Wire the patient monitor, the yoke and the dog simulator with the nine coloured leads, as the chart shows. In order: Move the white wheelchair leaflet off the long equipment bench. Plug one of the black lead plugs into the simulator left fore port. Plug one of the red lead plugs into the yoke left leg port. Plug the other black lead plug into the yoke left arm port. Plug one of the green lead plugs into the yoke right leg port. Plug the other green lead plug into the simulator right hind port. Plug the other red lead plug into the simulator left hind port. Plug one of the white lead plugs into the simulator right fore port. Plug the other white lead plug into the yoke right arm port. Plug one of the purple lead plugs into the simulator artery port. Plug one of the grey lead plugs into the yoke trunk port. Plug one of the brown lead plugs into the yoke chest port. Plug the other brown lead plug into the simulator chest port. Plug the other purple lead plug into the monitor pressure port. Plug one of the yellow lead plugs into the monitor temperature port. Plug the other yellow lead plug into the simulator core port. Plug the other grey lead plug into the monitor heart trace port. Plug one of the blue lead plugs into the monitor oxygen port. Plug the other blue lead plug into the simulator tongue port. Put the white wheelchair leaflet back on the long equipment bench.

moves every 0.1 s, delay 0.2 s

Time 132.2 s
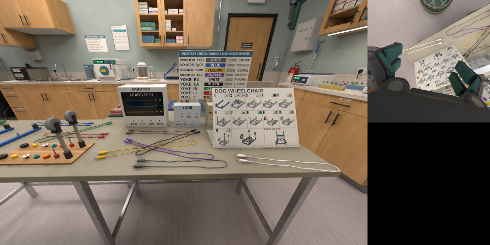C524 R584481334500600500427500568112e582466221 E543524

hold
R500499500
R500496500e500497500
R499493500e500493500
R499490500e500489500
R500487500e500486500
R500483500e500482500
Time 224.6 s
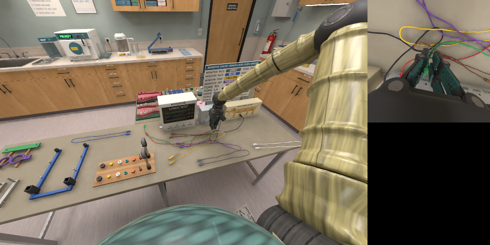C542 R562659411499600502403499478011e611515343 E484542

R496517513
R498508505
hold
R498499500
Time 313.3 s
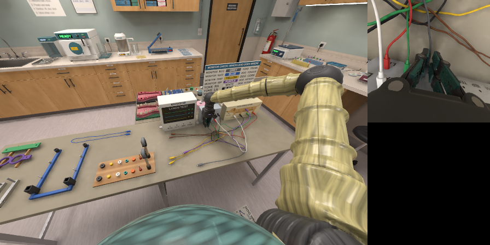C542 R548667425499600502403500476011e623549351 E484542

R497500508502500500500
R498500508
hold
hold
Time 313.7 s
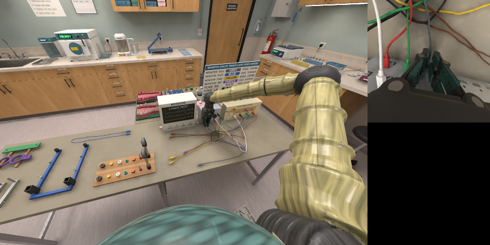C542 R548667426500600502403500476011e622549352 E484542

R497499510502500501500
R496499513503500501500
R496499511
R497499508
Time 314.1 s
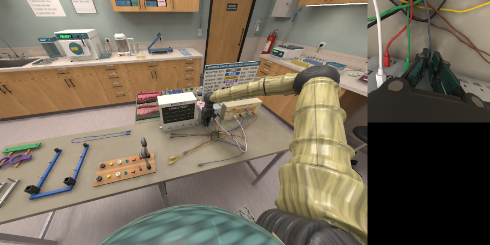C542 R548668428500600502403500476011e622550353 E484542

R499499502502500501500
R500499497501500500500
R500499496500500500500e504501498
R499499496500500500512
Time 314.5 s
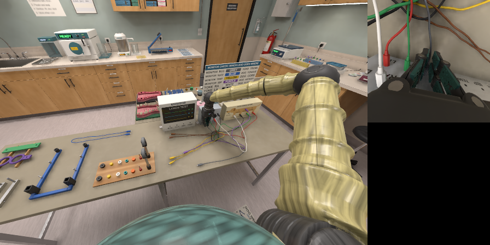C542 R548668427500600503403500476011e622549352 E484542

R500499496
R501499497
hold
hold
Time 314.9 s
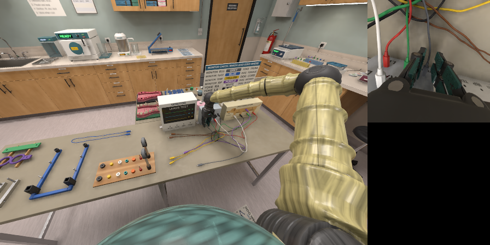C542 R548667426500600503403500476023e623550352 E484542

hold
R499499500
R498499500
hold
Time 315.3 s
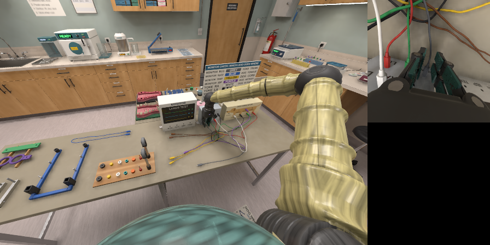C542 R548668426499600503403500476023e623550351 E484542

R499499500
R500494498
R500488496
R502478490
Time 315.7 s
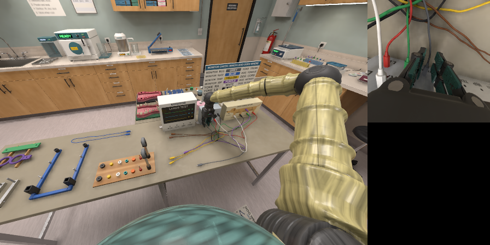C542 R548667426500600503403500476023e623549351 E484542

R502469483500499500535e517488485
R494466476500492500500e516488485
R483469473499485500500e507487490
R470482479499479499500e492491502
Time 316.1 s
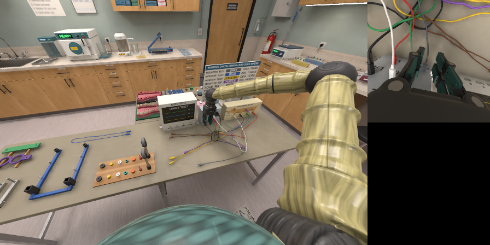C542 R548655420499600503404500471052e629544346 E484542

R460495488499474499500e480497513
R456504492499472500500
R458505494499472500500
R458504493500472500500e472502517
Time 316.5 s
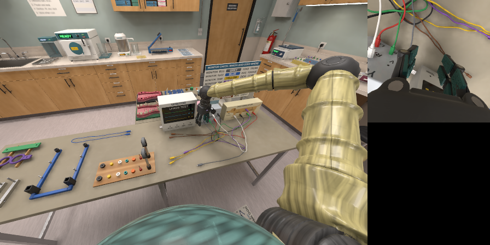C542 R533651413499600502421500439058e623541349 E484542

R457503494500472500500e472504517
R456504494500472500500e470504517
R456504494500472500500e469504516
R456505493500472500500e469506515
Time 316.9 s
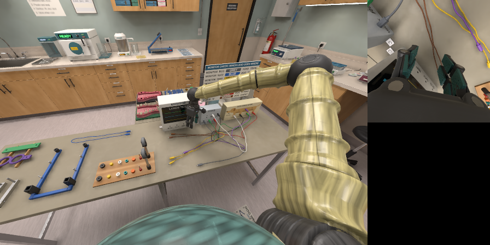C542 R514653411499600501453500412058e609542357 E484542

R458506494500472500500e470506514
R462513494500475500500e470510514
R468520495500480500500
R482523497500488501500
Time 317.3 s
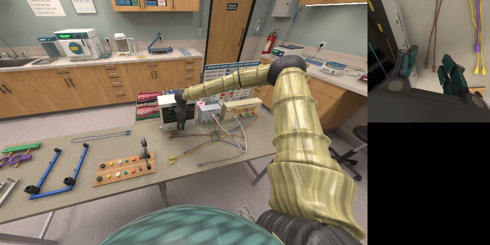C542 R496656408499600500493500400058e595545364 E484542

R494521500
R501513500
hold
hold
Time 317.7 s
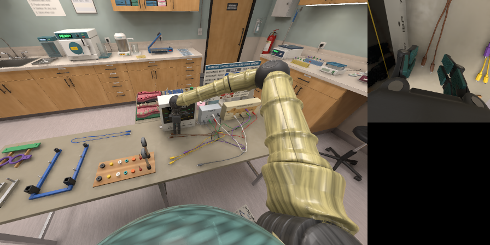C542 R491665408498600500504500400058e590550367 E484542

R499499499
R499501499500500500461
R498506501500501500500
R496512503500502500500e494509504
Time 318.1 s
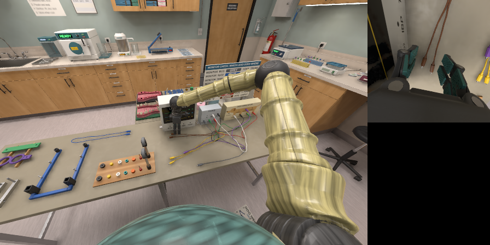C542 R491665408498600500504500400058e590550367 E484542

R494514504500502499500e492512505
R495515504500502500500e493510504
R497515502e494508503
R499514501e497507502
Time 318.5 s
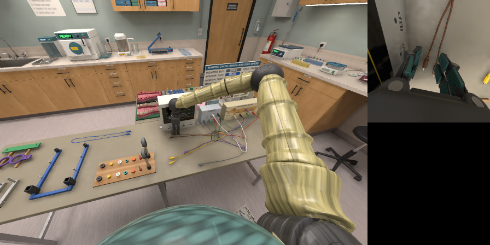C542 R489671409498600499501499400020e587554368 E484542

R500511500
R500509500
R500506500
R499504499500500500481
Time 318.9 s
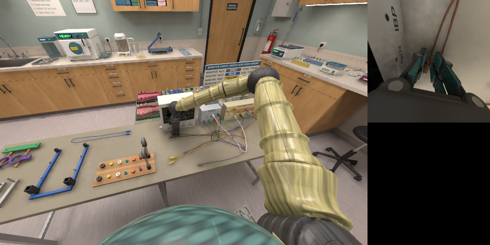C542 R489676409498600500500500400019e585556369 E484542

R499502499
R499502498
R500502499
hold
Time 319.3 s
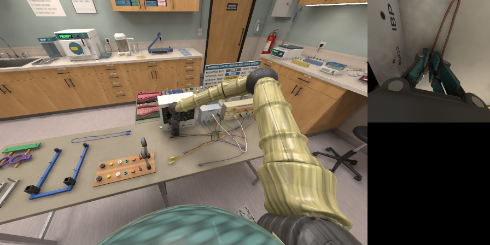C542 R489677409498600500500500400011e585557369 E484542

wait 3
R500498499
R500492499
R500478499e504489497
R503466500500501500500e511484494
R516462500500509500500e521480490
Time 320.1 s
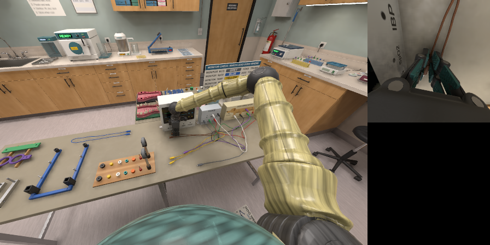C542 R489673409498600500500500400011e586554368 E484542

R532466499500518499500e533479485
R544476500500524500500e538484483
R549486500500526500500e542489481
R550491500499527500500e540492481
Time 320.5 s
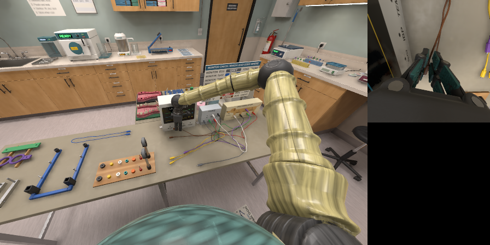C542 R499660409498600501482501402011e599546363 E484542

R550491500499528500500e540493479
R551491500500528499500e539495478
R551491500500527499500e537496477
R550492500499527500500e536497476
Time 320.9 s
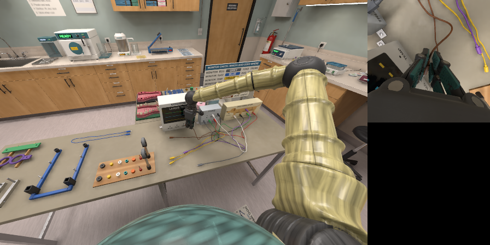C542 R521655409498600501444500417011e617543353 E484542

R550492501499527500500e535499476
R550491501500527499500e535501475
R547492502500527499500e531503476
R538500509500522499500e519504485
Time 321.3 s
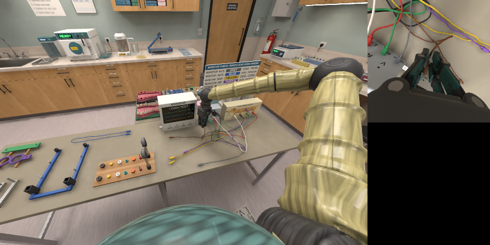C542 R543652409498600501415499447011e633543342 E484542

R525506517500516499500e505504497
R510509520500509499500e495503506
R500509517
R498506509
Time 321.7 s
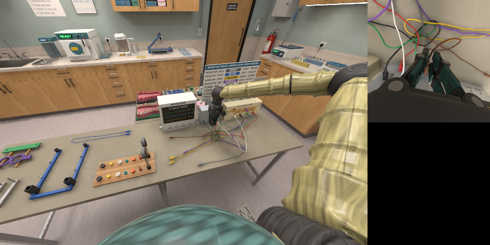C542 R557652414499600501403500475011e637545339 E484542

hold
R499499499
hold
hold
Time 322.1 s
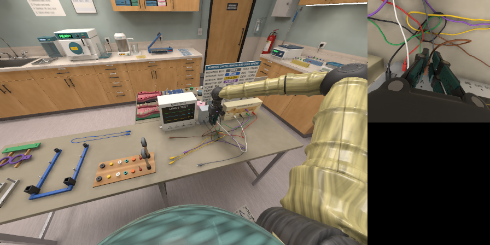C542 R557655417500600502403500476011e636545341 E484542

hold
R496499507
R492499514
R492500516
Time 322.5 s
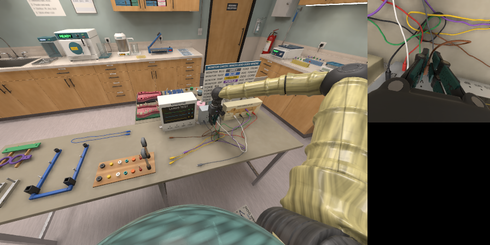C542 R557655418500600502403500476011e635545341 E484542

R495500513
R498499509
R499499506
R498499506
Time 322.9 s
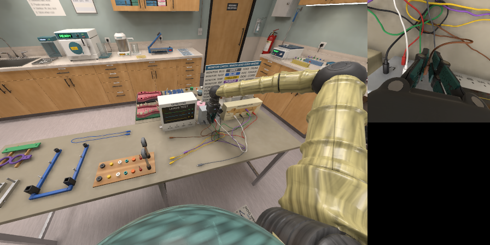C542 R555655424500600501403500476011e630545345 E484542

R497499506e497503503
R498499505
R498500505
R497500506
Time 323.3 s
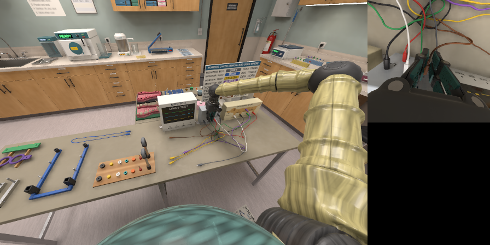C542 R554654427500600502403500476011e629545346 E484542

R497499507
R497499507501500500500
R497500507
R498500505
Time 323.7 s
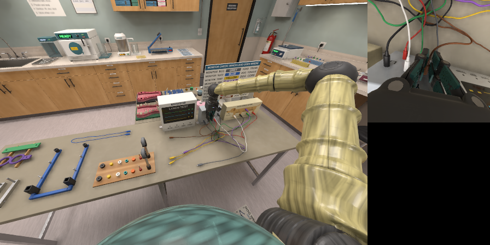C542 R553654429500600501403500476011e627545348 E484542

hold
hold
R498500506
R498500508502500501500
hold
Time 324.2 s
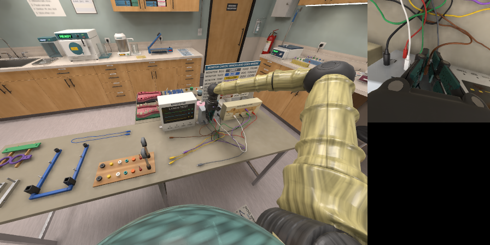C542 R553654430500600501403500476011e626545348 E484542

hold
R499500504501500500500
R500500500
R500500499
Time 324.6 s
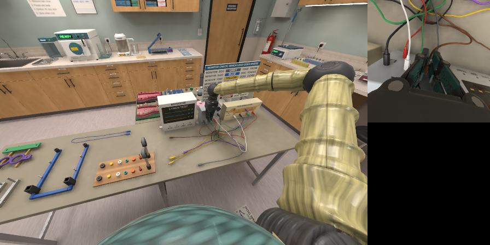C542 R553654430500600501403500476011e626545349 E484542

R499499499500500500511
hold
R500499499
hold
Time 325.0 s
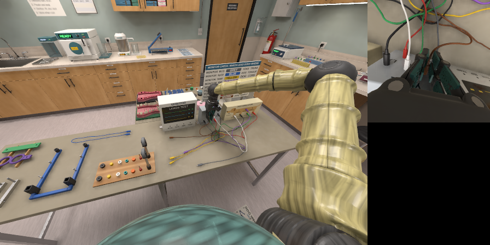C542 R553654429500600501403500476016e626545348 E484542

hold
hold
hold
hold
